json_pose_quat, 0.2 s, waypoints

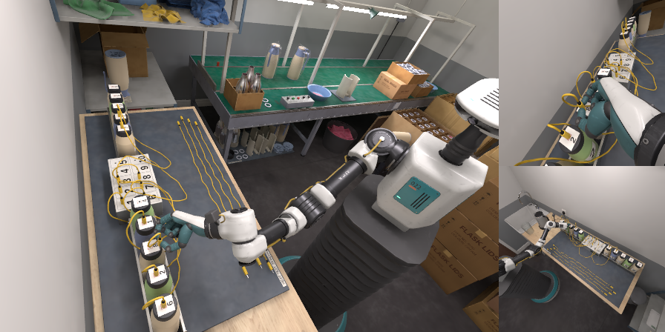R 719 -404 240, 82 -9 -57, -12 -99 -2, 1, tips 17 36 106, 18 59 107, 7 45 63, -10 43 55, -22 42 51. Base. Camera 876 -105 870, -61 -40 -68, -69 70 21
{"arm": {"position": [0.719, -0.404, 0.240], "rotation": [0.021, 0.884, -0.058, 0.464], "gripper": 0.001, "thumb": [0.017, 0.036, 0.106], "index": [0.018, 0.059, 0.107], "middle": [0.007, 0.045, 0.063], "ring": [-0.010, 0.043, 0.055], "little": [-0.022, 0.042, 0.051]}, "base": [0.000, 0.000, 0.000]}

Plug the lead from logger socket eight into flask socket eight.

{"arm": {"position": [0.728, -0.402, 0.233], "rotation": [0.016, 0.883, -0.061, 0.465], "gripper": 0.000, "thumb": [0.017, 0.041, 0.104], "index": [0.019, 0.053, 0.104], "little": [-0.021, 0.041, 0.051]}}
